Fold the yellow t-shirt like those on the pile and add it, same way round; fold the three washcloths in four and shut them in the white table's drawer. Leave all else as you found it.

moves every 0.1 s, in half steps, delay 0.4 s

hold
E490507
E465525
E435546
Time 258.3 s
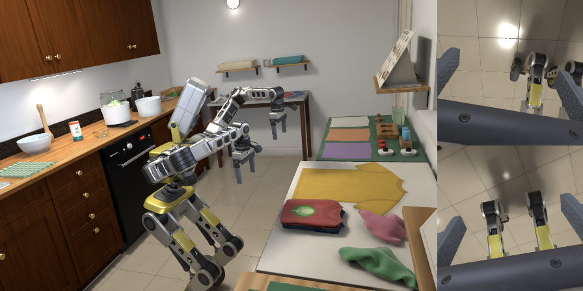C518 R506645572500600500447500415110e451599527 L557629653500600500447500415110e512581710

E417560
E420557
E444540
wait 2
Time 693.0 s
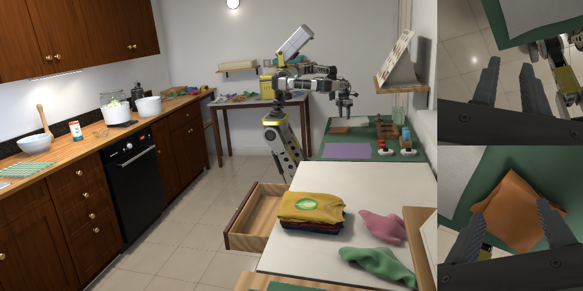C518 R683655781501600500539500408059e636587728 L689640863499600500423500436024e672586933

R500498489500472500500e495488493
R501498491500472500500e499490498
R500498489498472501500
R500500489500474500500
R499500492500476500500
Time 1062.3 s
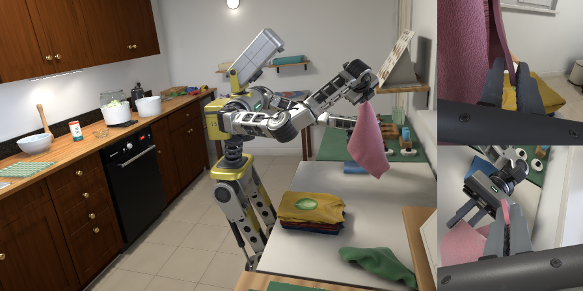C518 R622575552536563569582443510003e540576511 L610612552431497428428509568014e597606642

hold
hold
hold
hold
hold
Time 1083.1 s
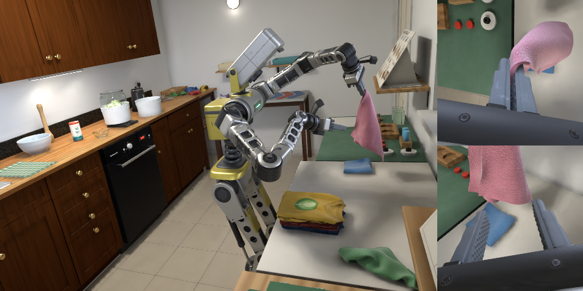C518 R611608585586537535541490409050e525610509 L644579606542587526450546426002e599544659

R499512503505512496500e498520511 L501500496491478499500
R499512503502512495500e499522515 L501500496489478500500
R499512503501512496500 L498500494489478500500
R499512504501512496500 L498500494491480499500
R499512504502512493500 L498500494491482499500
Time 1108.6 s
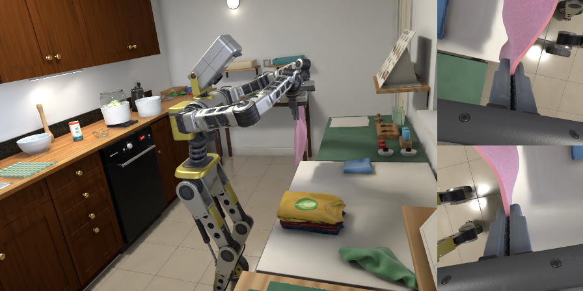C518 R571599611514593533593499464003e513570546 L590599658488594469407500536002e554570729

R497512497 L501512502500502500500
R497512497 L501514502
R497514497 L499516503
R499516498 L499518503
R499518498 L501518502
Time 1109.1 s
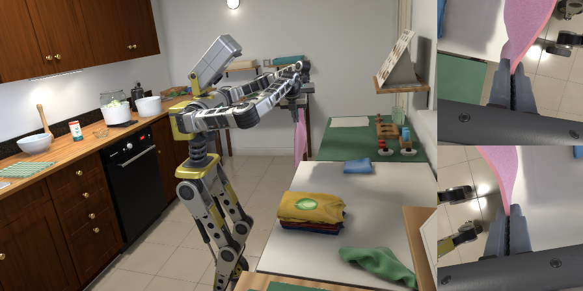C518 R571601611514593533593499464003e513572545 L590601659488594469407500536002e553571730

R499518496 L501518502
R498520494 L500520500498502501500
R499522496 L500524500
R499526498 L501526502
R501528496 L503528501
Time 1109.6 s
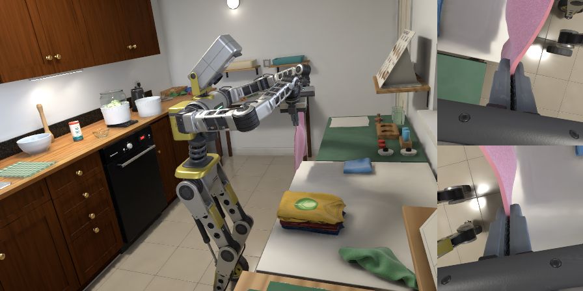C518 R570606610514593533593499464003e512574544 L590606659488594469407500536002e553573731

R502528495 L502530499
R504526494 L504528499
R507524495 L506528498
R509520495 L508524497
R513516493 L511520496
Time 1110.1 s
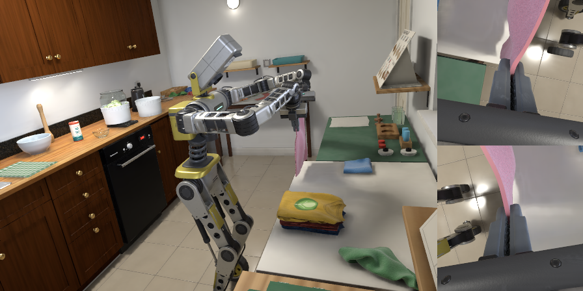C518 R570612609514593533593499464003e511578542 L590613660487594468407500537002e553576732

R523512492 L519516493
R528512490 L526512491
R530512489 L532512489e515496478
R530512489 L532512489
R528512490 L529512487
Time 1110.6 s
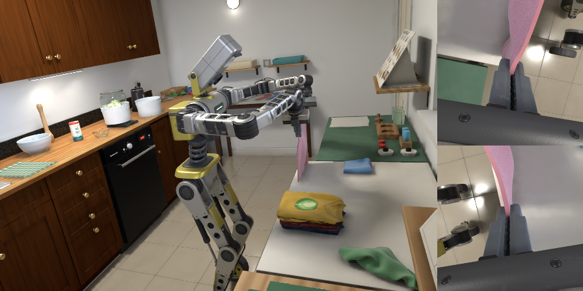C518 R572618607513593533593500464003e511581542 L592619659487594468407500537002e553578731

R524516491 L526516489
R524516489500500500500 L524516491
R522516490 L523516492
R521516493 L521518493
R519518493 L521518493
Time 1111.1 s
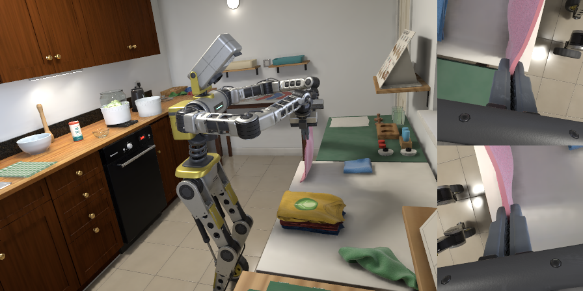C518 R580622604513593534593500464003e514582546 L600623656487594468407499537002e557579725

R515518495 L519518493
R513518495499500498500 L514518493501500497500
R513516495 L513518493
R513516495499500498500 L513516495499500496500
R511514496499500496500 L512514498
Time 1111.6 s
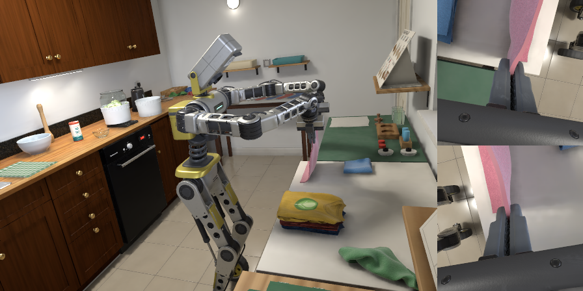C518 R585626602513593534593500463003e516584549 L605627654487594468407500537002e559581719

R509514497 L509514497
R509514497 L509514495499502498500
R508514497499500498500 L509514495499502496500
R508512497 L508512499
R505510496499498498500 L506510500499500498500
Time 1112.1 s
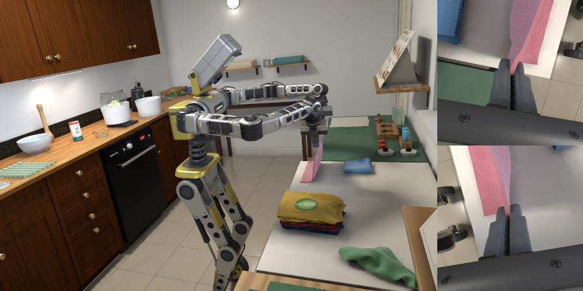C518 R589631600515593533593498463003e516586551 L610632652489594468407502536002e560582716

R505510496499498498500 L506512498499500498500
R506510498 L505512496499500498500
R506510498499500498500 L506510498499500498500
R504510499 L504508499
R502506499499500498500 L502506499
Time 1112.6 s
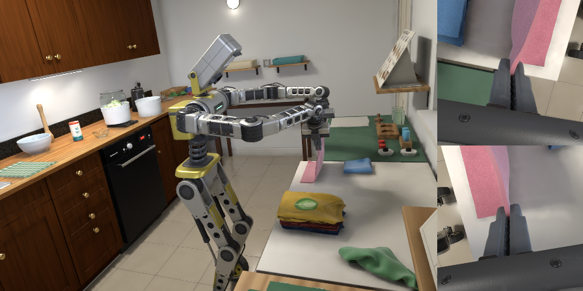C518 R591634600516593532593496464003e517587552 L612636651491594467407504537002e561584715

hold
R500500500
hold
hold
hold
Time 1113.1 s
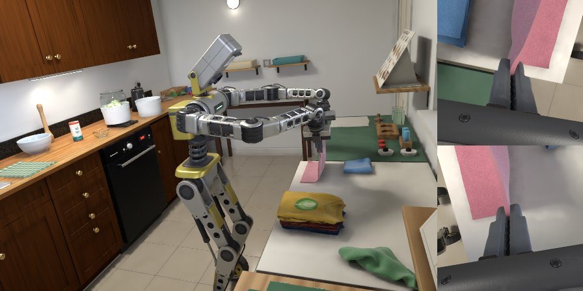C518 R593637599518593532593495463003e517589553 L613638651492594467407505537002e561585714

L502500499
R502500499
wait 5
R502506499499500498500 L506504498499502496500
R506512498499500496500 L509510497
R508516497497500497500e500498500 L509514495499502496500
R508516497497500497500 L509514495498500494500e502500499
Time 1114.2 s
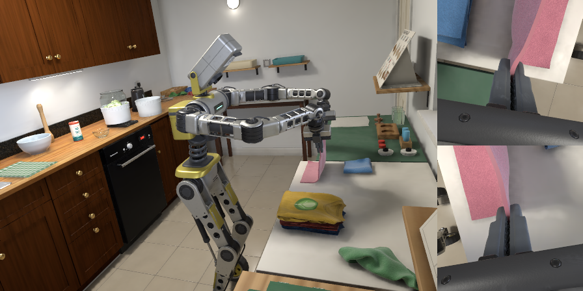C518 R593637599518593532593495463003e517589553 L613639650492594467407505537002e561585713

R506516498498500494500 L509516497498500494500
R506518498497500492500 L511516496495502493500
R505522496497502492500 L509522495495504493500
R505524496497502492500 L509522497497502491500
R501526497497502491500 L506524498496502489500
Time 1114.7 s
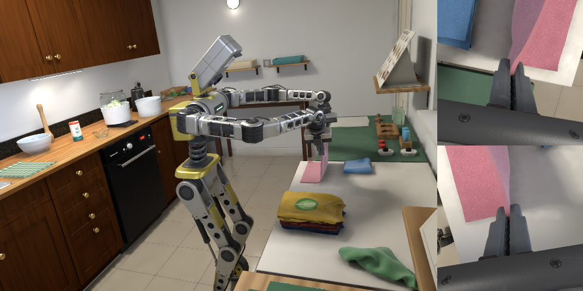C518 R594640599520593530593492463003e517589553 L615642649495594466408509537002e561586713

R500528500496502489500 L502526499496502489500
R494530502495500487500 L496528501495500487500
R490530501493500486500 L491528503495500485500
R484528503492500484500 L485528505492500484500
R481528507494500483500 L481528507492500484500
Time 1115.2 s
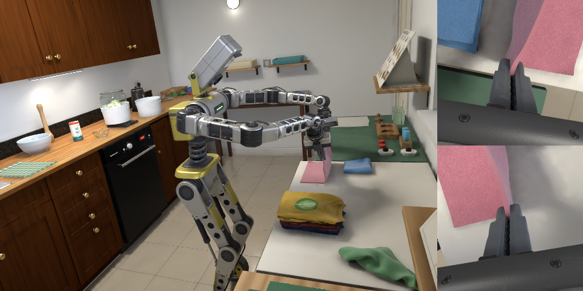C518 R595646598527592527591485462003e516592551 L617647648500593463409516539002e561589714

R481528507494500483500 L481528507492500484500
R479526507495500485500 L481526507495500485500
R479524507495500487500 L481526507495500485500
R481522507495500487500 L481522507493500486500
R481520507495500487500 L479520507493500487500
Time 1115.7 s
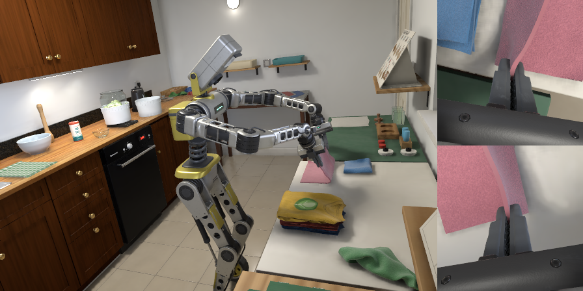C518 R592655599541589521587469463003e511596546 L614655650514589457413532537002e556593723

R480518505493500487500e491508493 L479518507496500489500
R481516507494500489500 L483516506497500491500
R483514506497500491500 L485514505497500491500
R484514503497500492500 L487512505497500491500
R489510504497500492500 L487510505497500492500
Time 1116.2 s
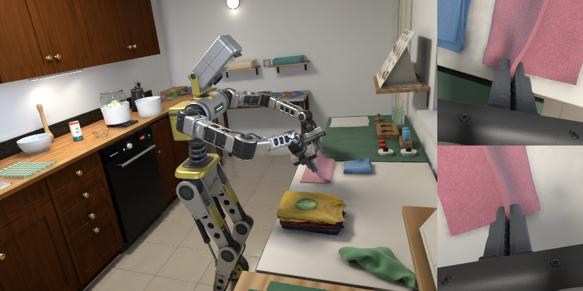C518 R586661601552584517583456465003e507601542 L609662652525584452418545535002e551595731

R489508504496500495500 L489508504498500494500
R491506503498500494500 L489508504496500495500
R494504502
R498502501499500498500 L498502501
hold
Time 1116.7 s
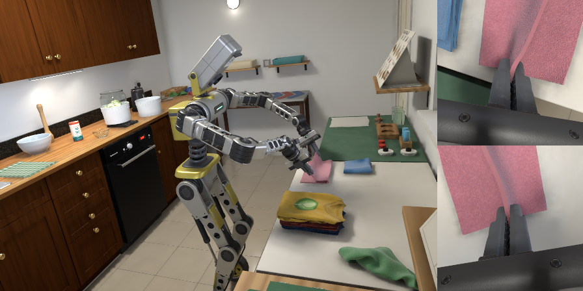C518 R582664603558580514579449467003e505604541 L605665653532580450421552534002e548596736

L500500500
hold
R498500501
R496502501499500498500 L498502501499500498500
R492506503499500496500 L495504504499500496500
R491508503498500494500 L489506506501500496500
R487510505498500494500 L486508507500500494500
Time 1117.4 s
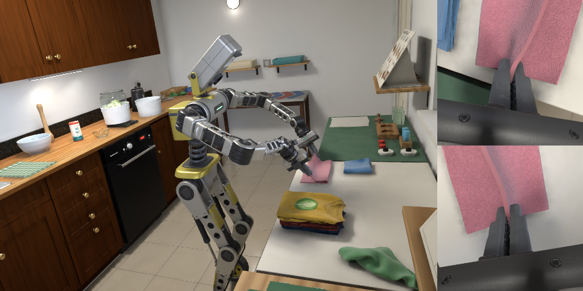C518 R581665603560579514578447467003e504605541 L603666653533579448422553533002e546597737

R485512505497500492500 L483508506497500492500
R483512506497500492500 L484508508497500492500
R483510506497500492500 L484508508498500494500
R485508505498500494500 L485508505498500494500
R489508504498500494500 L489506504498500494500
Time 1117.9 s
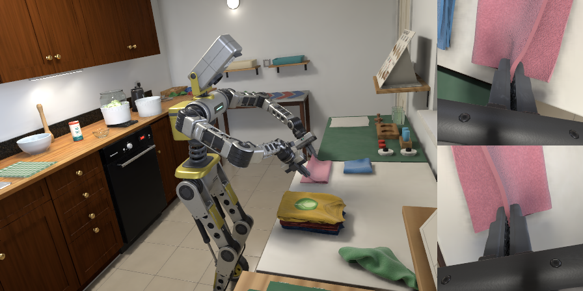C518 R578667604562577513576444468003e503607541 L601667655536578448424557533002e545597739

R492506503 L492504503
L496502501
L498500501499500498500
R500500500
hold
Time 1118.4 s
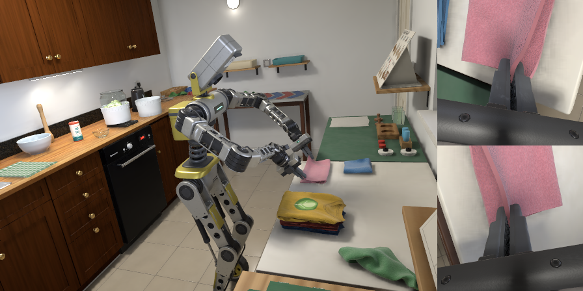C518 R574670605567574511573439469003e500611540 L597669656540575447427561531002e541598742

R500500500499500498513 L503500501500500500513
R506496498497502499500 L506496500498500501500
R507492495497502499504 L509492497498500501504
R503492497 L504492501
R493494498 L496494506
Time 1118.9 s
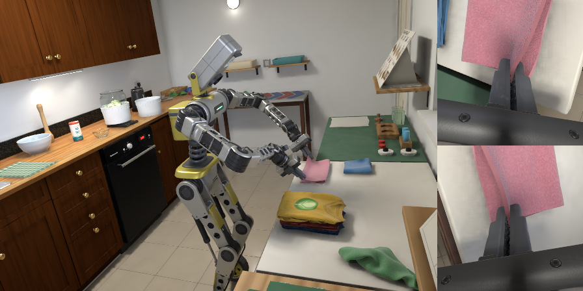C518 R574670606567574511573439469009e500612540 L597669656540574446428561531005e541599742

R481494500 L485494512
R473492501 L479494518
R467488501e491492486 L474488522
R464484500 L473482525
R464474500 L472472523
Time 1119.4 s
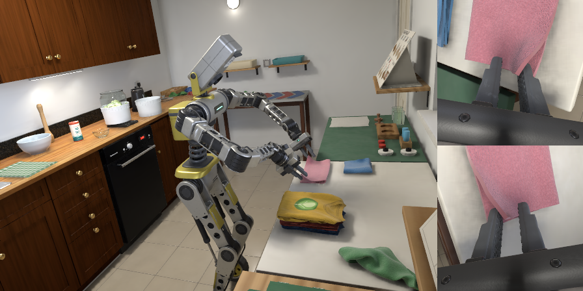C518 R574668605567573510572438469020e500611540 L597668657540574446427561531020e541598743

R466464499 L473464520
R473452501 L480454516
R482450502 L485450512
R492468501 L492466507
R496490501
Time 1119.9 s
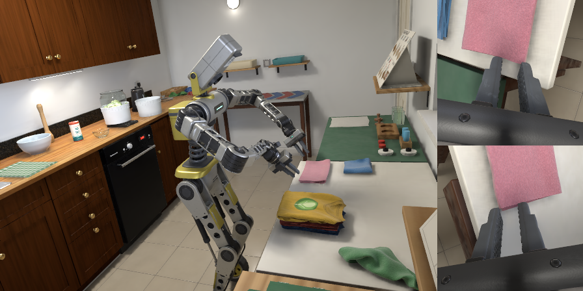C518 R566664605567573510572438469020e497610536 L591664663540574446427562531020e535593749

R500500500
hold
hold
R501498496501502502500 L501498497500498500500
R499496492503504501500 L502498495501496502500
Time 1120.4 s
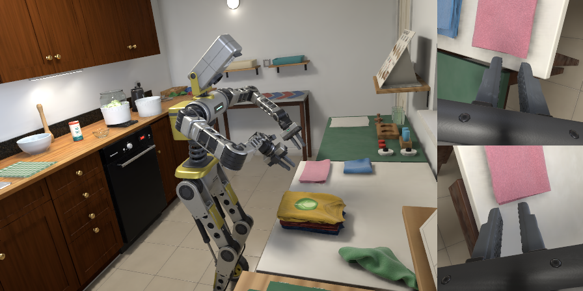C518 R561655606567573510572438469020e496606534 L587654666540574446427561531020e531588753

R499492490503504501500 L500496494501494504500
R499492490503504501500 L500496494501494504500
R499492490503506501500 L500496494501492504500
R499492490505506502500 L501494491499492504500
R498492488505508502500 L500494489499490504500
R498490484503508503500 L500494489501490504500
